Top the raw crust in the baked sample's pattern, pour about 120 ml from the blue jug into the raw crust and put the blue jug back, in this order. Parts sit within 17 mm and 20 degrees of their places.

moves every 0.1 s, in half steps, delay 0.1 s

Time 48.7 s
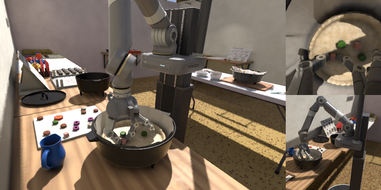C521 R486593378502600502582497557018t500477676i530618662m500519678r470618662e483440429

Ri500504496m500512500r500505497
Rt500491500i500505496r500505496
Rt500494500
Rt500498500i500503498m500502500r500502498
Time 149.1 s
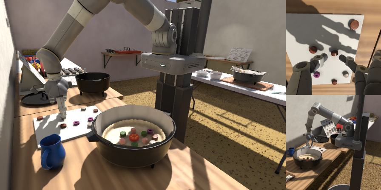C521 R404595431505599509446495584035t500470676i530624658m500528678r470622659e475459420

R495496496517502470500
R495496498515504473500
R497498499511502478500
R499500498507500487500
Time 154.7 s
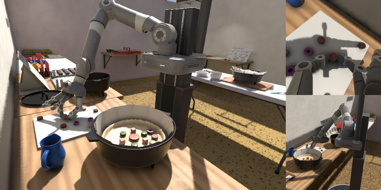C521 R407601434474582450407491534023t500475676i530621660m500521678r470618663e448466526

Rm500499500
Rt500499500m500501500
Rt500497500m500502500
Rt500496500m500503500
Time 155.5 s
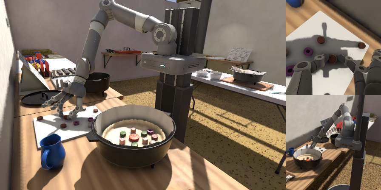C521 R407601434474582450407491535028t500473675i530621660m500525678r470618663e448467526

R503498498506504494500t500496501
R502492499513506490500
R501490497516510488500t500499500i500501499m500501499r500502499
R500490496518512488500t500501500i500502498m500501500r500504497
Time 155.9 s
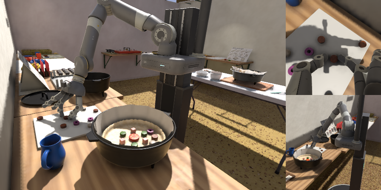C521 R408600434477587457408494538031t500470676i530621660m500525678r470618662e448457512

R501490497518510488500i500503497r500505496
R498490497516510491500r500504496
R499492498514510492500t500501500i500505496
R497492499514508492500r500502498
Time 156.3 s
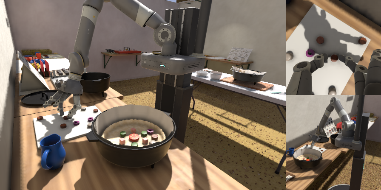C521 R408598434481593469411497545031t500471676i530621660m500526678r470621660e451445486

R498492497514508492500r500503497
R500492496515508489500r500503497
R498492497515508489500r500505496e539492382
R498492497517510490500e538500396
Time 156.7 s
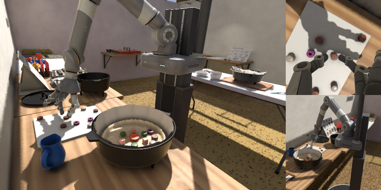C521 R407596433486597479414499550031t500471676i530625657m500526678r470620661e459441461

R498492497520512487500r500505496
R500490496522514486500r500504496
R500492496521512488500r500502498
R500494496519510489500
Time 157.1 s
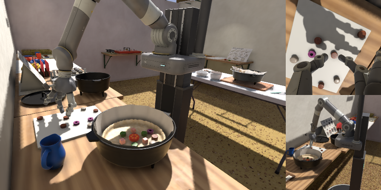C521 R407594433494600494419499558031t500471676i530625657m500526678r470624657e467444440

R500496500513508490500
R500498500509504495500
hold
R502500499502500499500
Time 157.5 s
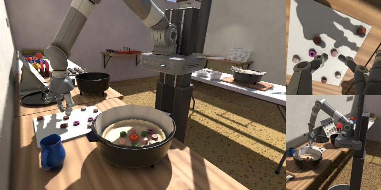C521 R407594433498600501421498561031t500471676i530625657m500526678r470625657e470447433

hold
hold
R497526506
R495548512499500498500
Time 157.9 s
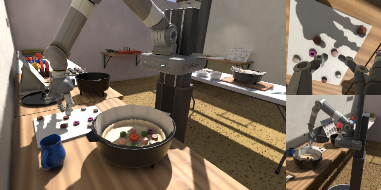C521 R407596433499600501421498561031t500471676i530625657m500526678r470625657e469449433

R497544511
R499522503
R502508499
hold
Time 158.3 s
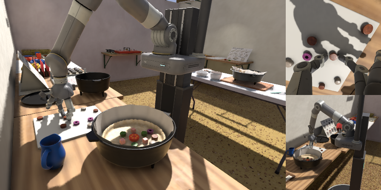C521 R407602434500600501421499562030t500472676i530625657m500526678r470625657e465453434

R500504500
hold
Rt500503500m500496500
Rt500504500m500495500
Rm500495500
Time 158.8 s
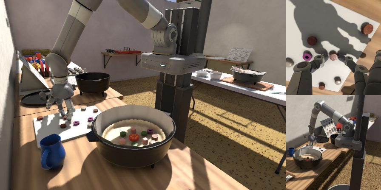C521 R407602434500600501421499562030t500472676i530625657m500525678r470625657e465453434

Rt500504500m500495500
Rt500504500m500495500
Rt500501500m500498499
Ri500498502r500498502
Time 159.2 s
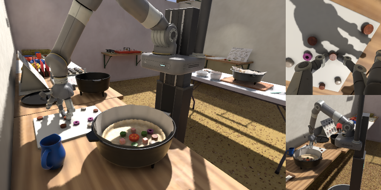C521 R407601434500600500421499562022t500475676i530625657m500520679r470625657e465453434

R500502500i500497503r500497503
R500500500r500496503
R500490500r500498501
R503476501r500499500
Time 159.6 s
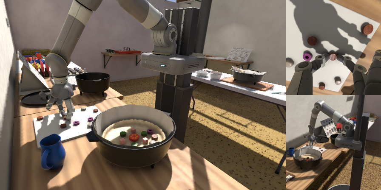C521 R407601434500600501421499562022t500475676i530623659m500521678r470622659e466453434

R511456499500498500500r500499501
R526444493500494500500
R552444482500486500500
R577452473500482500500m500499500
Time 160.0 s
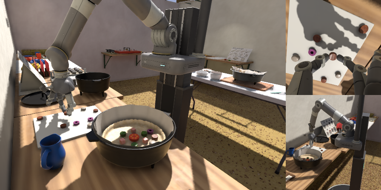C521 R409593434499600500420499560022t500475676i530622659m500520678r470621660e470446435

R587460472500480500500
R592464472502480499500
R592468472502480499500
R593468469502480499500
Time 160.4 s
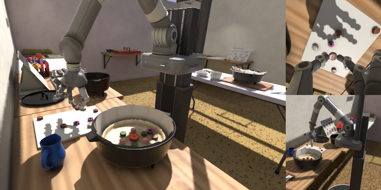C521 R430582427498600500411498546023t500475676i530622659m500521678r470620661e488430436

R593468469502480499500
R592468472500480500500
R592470472500480500500
R592472472502478499500
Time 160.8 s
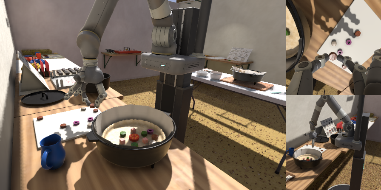C521 R448576421498600500406498533023t500475676i530622660m500521678r470620661e499423437

R594474471501480497500
R595476470499480498500
R595480470500480500500
R595486470502480499500
